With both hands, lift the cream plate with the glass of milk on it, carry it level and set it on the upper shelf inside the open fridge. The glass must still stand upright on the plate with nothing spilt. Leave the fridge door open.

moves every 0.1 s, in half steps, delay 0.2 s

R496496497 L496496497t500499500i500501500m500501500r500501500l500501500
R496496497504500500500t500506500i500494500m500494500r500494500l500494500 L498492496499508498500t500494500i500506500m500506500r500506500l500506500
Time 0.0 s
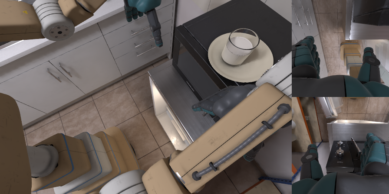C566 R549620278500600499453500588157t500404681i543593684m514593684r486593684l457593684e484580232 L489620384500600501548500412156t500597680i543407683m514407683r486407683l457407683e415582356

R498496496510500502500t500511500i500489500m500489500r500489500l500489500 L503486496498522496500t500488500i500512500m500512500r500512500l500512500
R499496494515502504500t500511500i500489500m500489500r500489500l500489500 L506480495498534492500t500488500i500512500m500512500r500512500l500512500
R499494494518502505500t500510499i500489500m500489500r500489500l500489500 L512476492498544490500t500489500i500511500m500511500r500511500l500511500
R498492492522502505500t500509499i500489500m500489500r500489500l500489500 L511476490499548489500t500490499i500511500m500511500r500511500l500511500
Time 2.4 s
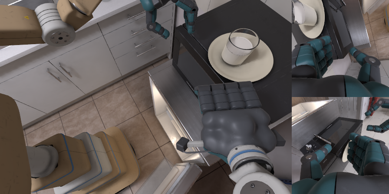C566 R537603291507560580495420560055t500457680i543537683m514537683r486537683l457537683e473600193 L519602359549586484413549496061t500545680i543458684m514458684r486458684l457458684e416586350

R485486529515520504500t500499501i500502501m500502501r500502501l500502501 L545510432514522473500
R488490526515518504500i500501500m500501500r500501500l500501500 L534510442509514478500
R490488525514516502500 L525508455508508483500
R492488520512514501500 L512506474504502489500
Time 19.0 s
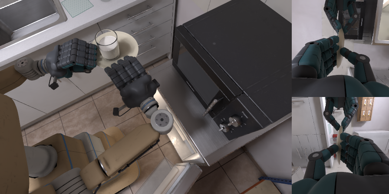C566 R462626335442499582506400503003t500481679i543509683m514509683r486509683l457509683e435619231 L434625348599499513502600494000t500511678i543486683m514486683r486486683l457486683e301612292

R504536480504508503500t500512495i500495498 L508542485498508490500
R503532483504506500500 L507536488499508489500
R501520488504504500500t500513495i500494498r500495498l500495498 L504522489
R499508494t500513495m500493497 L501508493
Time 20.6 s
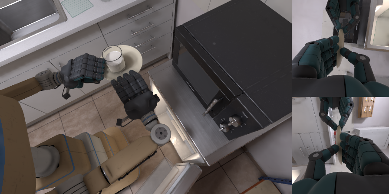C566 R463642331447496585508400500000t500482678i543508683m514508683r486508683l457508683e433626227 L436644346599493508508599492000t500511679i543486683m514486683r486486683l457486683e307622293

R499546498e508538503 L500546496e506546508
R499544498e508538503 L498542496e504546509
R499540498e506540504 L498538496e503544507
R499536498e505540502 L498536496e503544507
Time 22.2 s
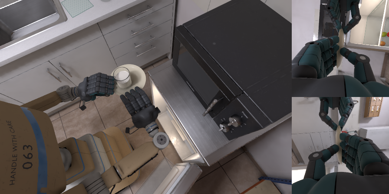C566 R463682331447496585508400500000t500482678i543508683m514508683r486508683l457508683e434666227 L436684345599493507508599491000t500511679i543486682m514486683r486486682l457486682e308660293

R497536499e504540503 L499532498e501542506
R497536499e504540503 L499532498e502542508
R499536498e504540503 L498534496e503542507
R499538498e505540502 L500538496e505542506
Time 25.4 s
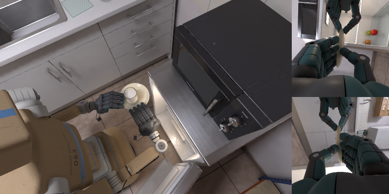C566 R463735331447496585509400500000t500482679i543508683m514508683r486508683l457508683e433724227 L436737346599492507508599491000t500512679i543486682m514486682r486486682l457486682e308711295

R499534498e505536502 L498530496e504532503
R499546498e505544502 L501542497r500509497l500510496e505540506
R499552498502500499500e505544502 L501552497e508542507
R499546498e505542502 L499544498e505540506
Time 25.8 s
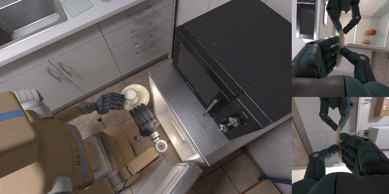C566 R463741331447496585509400500000t500482679i543508683m514508683r486508682l457508682e433728227 L435742345599493507508599491000t500512679i543486682m514486682r486486682l457486682e308715295

R497536499e504544503 L499534498e503536505
R499532498e503544501 L499530498e501536506
R499536498e504544503 L501534497e503536505
R500536500e505544502 L501534497e503538507
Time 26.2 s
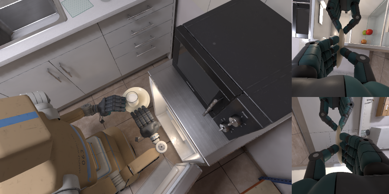C566 R463752331447496585509400500000t500482679i543508683m514508683r486508682l457508682e432741227 L435754345599492507508599491000t500512679i543486682m514486682r486487682l457486682e308725296

R500528500e504544503 L501526497e501536506
R500512500e502536504 L502510499e498528505
Rt500515495m500489495l500491496
hold
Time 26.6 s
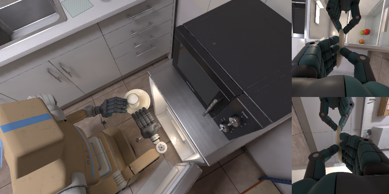C566 R463759331447496585509400501000t500482679i543508683m514508683r486508682l457508682e432750227 L436760345599492507508599491000t500512679i543486682m514486682r486487682l457486682e308731297

hold
hold
hold
R500496491503504496500 L503496492501504497500
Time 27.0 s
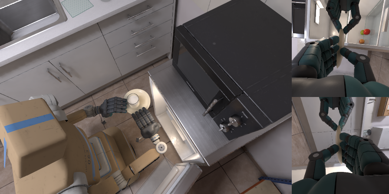C566 R463759331447496585509400500000t500482679i543508682m514508683r486508682l457508682e432750227 L436760345599492507508599491000t500512679i543486682m514486682r486487682l457486682e308732297

R500496482503508496500 L507496488501506497500
R502498472502512499500 L511496481501510497500t500487495m500513493r500509495l500510495
R506500466502514499500 L514496478501512497500
R507500459502518499500 L518496474501514497500
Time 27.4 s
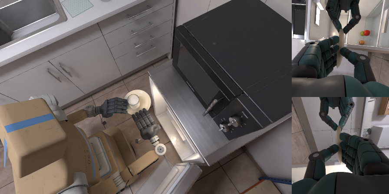C566 R464758328451496587508400500000t500482679i543508682m514508683r486508682l457508682e430751225 L437760344600492505508599491000t500512679i543486682m514486682r486487682l457486682e309732297

R509498454504522498500 L523496469501516497500
R511498453503524496500 L525496468502516499500
R513500452503526496500 L527496469502516499500
R513500454504526498500 L530496470502516499500
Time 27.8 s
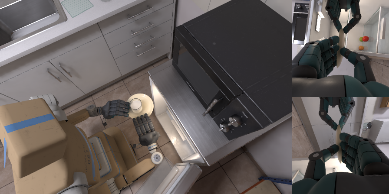C566 R466759320463497593507400499000t500482679i543508682m514508682r486507682l457507682e422752216 L441761338599491494508599491000t500512679i543487682m514487682r486487682l457487682e311734298

R514500456504528498500 L532496469502514499500
R517498457503528496500 L532494469502514499500
R518498458501528497500 L534496468502514499500
R523496465501528497500 L540496472501512497500
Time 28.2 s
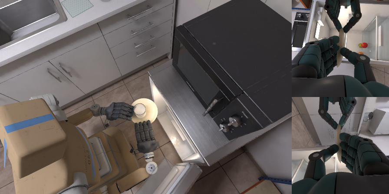C566 R470759308483497599505400497000t500481680i543507682m514507682r486507682l457507682e409752204 L448761331598492482506599491000t500512679i543487682m514487682r486487682l457487682e318739299

R530498470502528495500 L544494477501510497500
R538498478502530495500 L552494484502510499500
R545498483500530496500 L560494487502510499500
R551498487500532496500t500518493m500490495 L566494491502508499500m500512494r500509496
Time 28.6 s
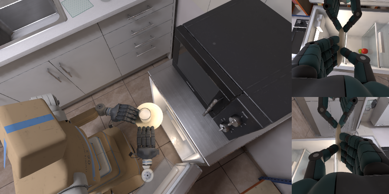C566 R476759302499497600503400497001t500480680i543507682m514507682r486507682l457507682e405750199 L456761326596492474506599491000t500513679i543487682m514487682r486487682l457487682e325742299

R556496491500532496500 L572492493502506499500
R561496493500532496500 L576492493502504499500
R565496493501532493500 L579492494501504497500
R567498492499534494500 L582494492503502496500
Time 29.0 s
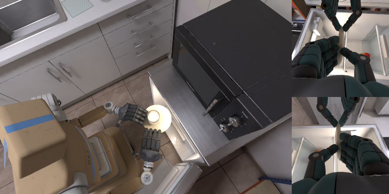C566 R489759298519497598501400497002t500480680i543508682m514508682r486508682l457508682e404750195 L473761325594493466505600492000t500513679i543487682m514487682r486487682l457487682e341749306

R569498492499534494500 L584494491504502498500
R570498493499534494500 L586492490
R572498493499532494500 L591492490502498499500
R576498493497532495500 L594492489502500499500
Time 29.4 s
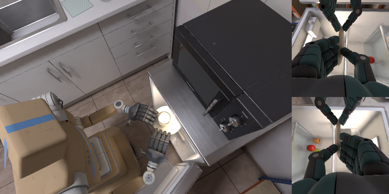C566 R505759295538497592498400497002t500479681i543508682m514507682r486507682l457508682e407750196 L491761323592493462505600494000t500513679i543487682m514487682r486487682l457487682e357752311

R579498494497530495500 L599492489
R578498496497528495500i500493497l500494497 L598490491502498499500
R574498498497526495500 L593490491504496498500
R566496500497522495500t500518493i500492497r500492497l500493497 L583490494
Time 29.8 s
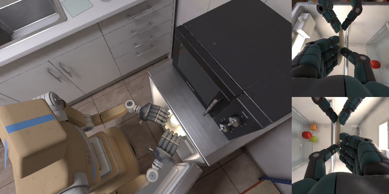C566 R523760293555497583496400499000t500482680i543507682m514507682r486507682l457507682e414751198 L511762322591493460505600495000t500514679i543487682m514487682r486488682l457487682e375752316

R553498499497518495500 L570490493t500484494m500510495
R540496501497514495500 L555490494r500506498
R528496502498510496500 L541490494
R512496503i500492497m500489495r500492497l500493497 L525488497501494497500
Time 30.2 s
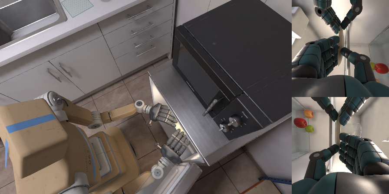C566 R536760291566496575494400500000t500483679i543506682m514506682r486506682l457506682e421752200 L525762321591494460505600496000t500514679i543488682m514487682r486488682l457487682e388749320

L512488497
hold
hold
R496502506 L509494500
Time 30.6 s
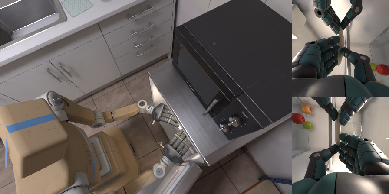C566 R538760291568496574494400500000t500483679i543506682m514506682r486506682l457506682e423752201 L528762320591494460506600497000t500514679i543487682m514487682r486488682l457487682e390748320

R502506508 L512500503
R503508512 L515502504
R502510510 L515500504
R502508510 L515500504
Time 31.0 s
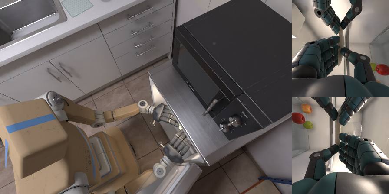C566 R540762292568496574494400500000t500483679i543506682m514506682r486506682l457506682e424752202 L529764321591494460506600497000t500514679i543487682m514487682r486488682l457487682e392748321

R502508508 L514500502
R499502507
hold
hold
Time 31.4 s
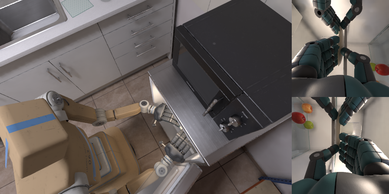C566 R541764293568496573494400500000t500483679i543506682m514506682r486506682l457506682e426752203 L531766322591494460506600497000t500514679i543487682m514487682r486488682l457487682e394747323

hold
Rt500508497i500496499m500495498r500496499l500497499 L505490497500496500500t500492497i500503499m500505498r500503499l500504498
Rt500501500i500501500m500501500r500501500l500501500 Lt500499500i500501500m500500501r500501500l500501500
Rt500499500 Lt500501500i500499500m500499500r500499500l500499500
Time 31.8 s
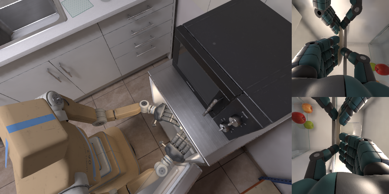C566 R541764293568496574494400500000t500483679i543506682m514506682r486506682l457506682e426752203 L531766322592494460505600497000t500514679i543487682m514487682r486488682l457487682e394747323

Rt500498500i500501500m500501500r500501500l500501500 Lt500501500i500498500m500498500r500498500l500498500
Rt500498500i500501499m500501499r500501499l500501499 Lt500501500i500497500m500497500r500497500l500497500
Rt500497500i500502499m500502499r500502499l500502499 Lt500501500i500497500m500497500r500497500l500497500
Rt500490500i500508499m500511500r500511500l500511500 Lt500511500i500489501m500490501r500490501l500490501
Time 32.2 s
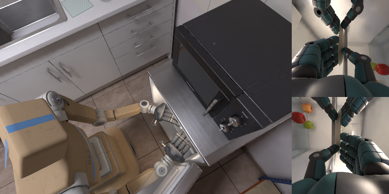C566 R541763293568496574493400501002t500481680i543509683m514509683r486509683l457509683e426752203 L531765322592494461505600497006t500517680i543485682m514485682r486485682l457485682e394747322

Rt500482500i500519500m500515501r500515501l500515501 Lt500518499i500485501m500486501r500486501l500486501
Ri500519500m500516501r500516501l500516501 Lt500519499i500488501r500489501l500489501
Rt500491501i500513501m500512501r500512501l500512501 L498500501500498500500t500512500i500494501m500494501
Rt500498500i500506500 L496500502t500504500
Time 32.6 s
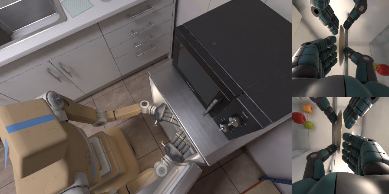C566 R541764293567496574493400501028t500469680i543523683m514523683r486523683l457523683e426752203 L532765322592494461506600497031t500530680i543473683m514473683r486473683l457473683e395747322

Rt500501500 Lt500499500
Rt500502500i500501500 Lr500499500l500499500
hold
hold
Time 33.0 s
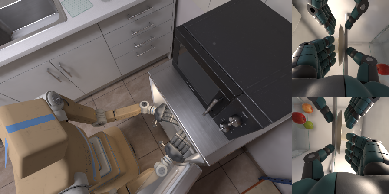C566 R541764293567496574493400501037t500466680i543529683m514529683r486529683l457529683e426752203 L532765322592494462506600497037t500534680i543471683m514471683r486471683l457471683e394747322

hold
R492500497 L488496503
R481508493501500502500 L472494507
R473512491500502504500 L456492510
R471512490500502504500 L448490511
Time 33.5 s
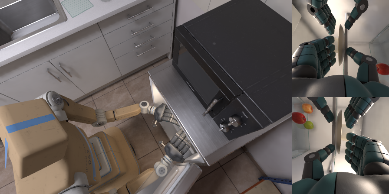C566 R540765293567496574493400501036t500467680i543529684m514529684r486529684l457529684e424752203 L530765322592494462506600497036t500533680i543471683m514471683r486471683l457471683e392748321

R470512488 L443490511
R470510488501500502500 L443490511
R473512491 L446492512
R479514499501500502500 L446492512
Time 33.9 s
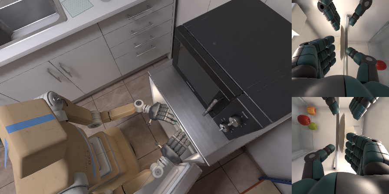C566 R534768290568498573496400501036t500468680i543529684m514529684r486529684l457529684e417752202 L519764325592494462505600497036t500533680i543471683m514471683r486471683l457471683e381751320

R486516509 L448492511
R493510523499500503500 L454492511
R504504531 L468492506
R511500532 L486494502
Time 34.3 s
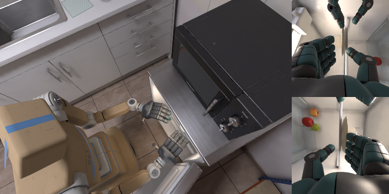C566 R530772291568499573497400501036t500468680i543529684m514529684r486529684l457529684e415752204 L508763328592494462505600497036t500533680i543471683m514471683r486471683l457471683e371752319

R515498531
R518494529
R520494528
R524494526500500500500
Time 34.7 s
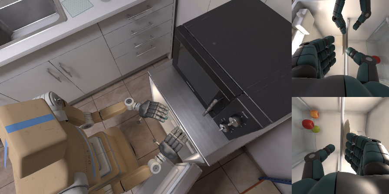C566 R533772298568499573498400501036t500468680i543529683m514529683r486529683l457529683e419752210 L505763328592494462506600497036t500533680i543471683m514471683r486471683l457471683e370752319

R525494526r500501500
R526496523
R526494523r500502500
R527494520
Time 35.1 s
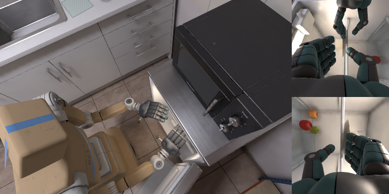C566 R538772304568499573498400501035t500468680i543528683m514528683r486528683l457528683e425752213 L505763328592494462506600497036t500533680i543471683m514471683r486471683l457471683e370752319

R526496518
R526496517
R519494511r500503500
hold
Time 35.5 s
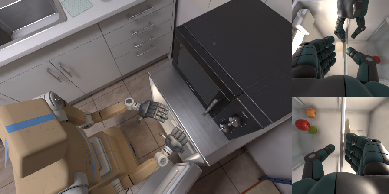C566 R543772307568499573498400501035t500468680i543528683m514528683r486528683l457528683e431752216 L505763328592494462506600497036t500533680i543471683m514471683r486471683l457471683e370752319

R500496500
hold
hold
Rr500503501
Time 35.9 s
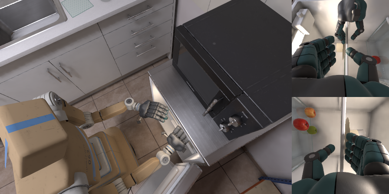C566 R546772309568499573498400501035t500468680i543529683m514529683r486529683l457529683e434751217 L505763328592493462506600497036t500533680i543471683m514471683r486471683l457471683e370752319

hold
L502496499
Rr500503501
hold
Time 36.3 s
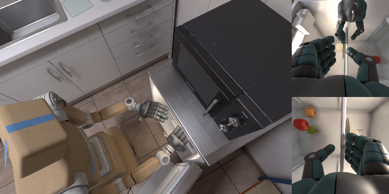C566 R546772309568499573498400501036t500468680i543529683m514529683r486529683l457529683e434751217 L505763328592493462506600497036t500533680i543471683m514471683r486471683l457471683e370752319

Rr500504501
hold
R497494499
R487494486
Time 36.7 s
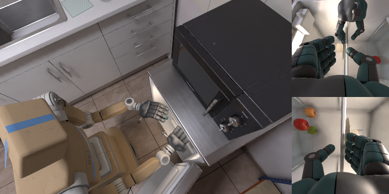C566 R546772309568499573498400501036t500468680i543529684m514529684r486529684l457529684e434751217 L506763328592493462506600497036t500533680i543471683m514471683r486471683l457471683e370752319

R474494468500498500500
R463496451500496500500r500502500
R457494443500494500500r500501500
R452492441500494500500r500499500
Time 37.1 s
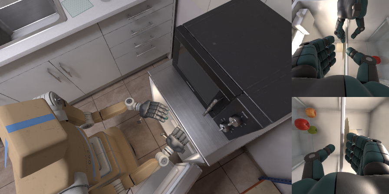C566 R542772304568500574498400501036t500468680i543530684m514530684r486530684l457530684e428752212 L505763328592493462506600497036t500533680i543471683m514471683r486471683l457471683e370752319

R451492439502494499500
R454492440502494499500
R456494445502494499500
R463494455
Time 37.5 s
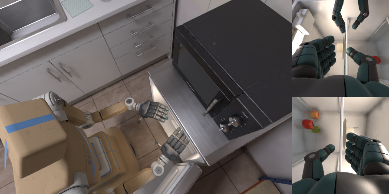C566 R532771291565500576499400501036t500468680i543529684m514529684r486529684l457529684e418752200 L505763328592493462506600497036t500533680i543471683m514471683r486471683l457471683e370752319

R473494466502496499500
R486494485
R496496495
hold
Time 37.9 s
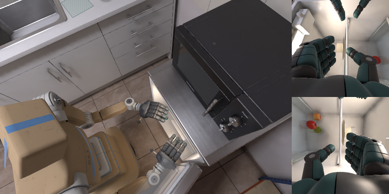C566 R525771283562500578499400501036t500468680i543529684m514529684r486529684l457529684e413751193 L505763328592493462506600497036t500533680i543471683m514471683r486471683l457471683e370752319

R500496500499500498500
hold
hold
hold
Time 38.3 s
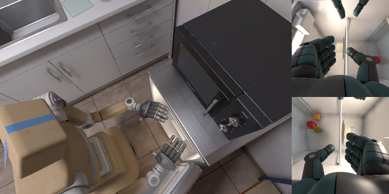C566 R525771283562499578498400501036t500468680i543529684m514529684r486529684l457529684e413751193 L506763328592493462506600497036t500533680i543471683m514471683r486471683l457471683e370752319

hold
hold
hold
hold
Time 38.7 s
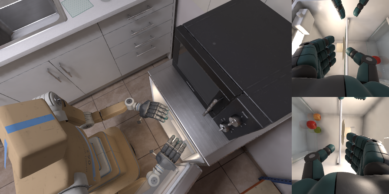C566 R525771283562499578498400501036t500468680i543529684m514529684r486529684l457529684e413751193 L506763328592493462506600497036t500533680i543471683m514471683r486471683l457471683e370752319

hold
hold
hold
hold
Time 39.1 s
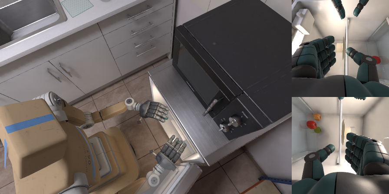C566 R525771283562499578498400501036t500468680i543529684m514529684r486529684l457529684e413751193 L506763328592493462506600497036t500533680i543471683m514471683r486471683l457471683e370752319

done
